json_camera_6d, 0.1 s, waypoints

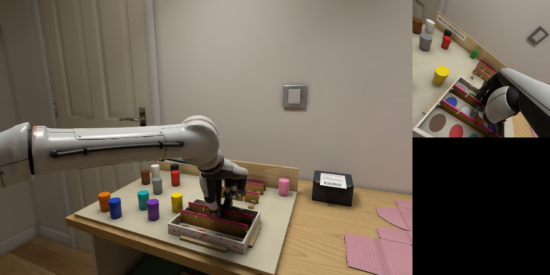R 36 207 711, 6 95 30, 42 -30 85, 5, tips 21 53 176, 34 79 178, 6 79 177, -14 61 80, -32 59 73. Base. Camera 410, -2 -98 -22
{"arm": {"position": [0.036, 0.207, 0.711], "rotation": [-0.904, -0.072, 0.422, 0.424, -0.299, 0.855], "gripper": 0.005, "thumb": [0.021, 0.053, 0.176], "index": [0.034, 0.079, 0.178], "middle": [0.006, 0.079, 0.177], "ring": [-0.014, 0.061, 0.080], "little": [-0.032, 0.059, 0.073]}, "base": [0.000, 0.000, 0.000]}

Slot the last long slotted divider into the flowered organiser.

{"arm": {"position": [0.036, 0.206, 0.711], "rotation": [-0.903, -0.072, 0.422, 0.424, -0.300, 0.855], "gripper": 0.013, "thumb": [0.021, 0.050, 0.176], "index": [0.034, 0.084, 0.178], "middle": [0.008, 0.084, 0.177], "ring": [-0.014, 0.060, 0.086], "little": [-0.032, 0.057, 0.078]}, "base": [0.000, 0.000, 0.000]}
